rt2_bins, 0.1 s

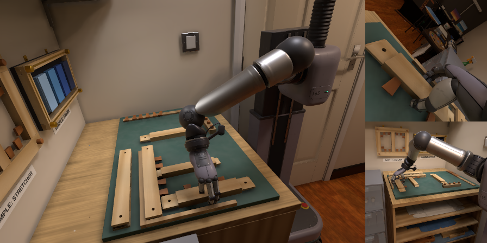R 376 -539 31, 0 0 -100, 100 0 0, 49, tips 13 9 105, 20 70 106, 5 70 105, -9 34 54. Base. Camera 748 -654 449, -87 14 -46, 20 98 -8

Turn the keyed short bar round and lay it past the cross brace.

0 128 129 129 127 121 128 100 128 128 128 128 128 128 128 128 128 128 128 128 128 128 128
